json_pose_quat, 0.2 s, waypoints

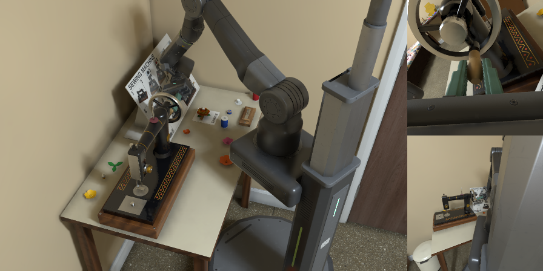R 443 170 189, -63 74 -21, 72 47 -50, 20. Base. Camera -649 907 1231, 58 -47 -67, -63 -77 0
{"arm": {"position": [0.443, 0.170, 0.189], "rotation": [0.620, -0.503, -0.594, -0.100], "gripper": 0.020}, "base": [0.000, 0.000, 0.000]}

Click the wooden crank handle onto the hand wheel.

{"arm": {"position": [0.432, 0.184, 0.190], "rotation": [0.615, -0.507, -0.595, -0.100], "gripper": 0.000}, "base": [0.000, 0.000, -0.001]}
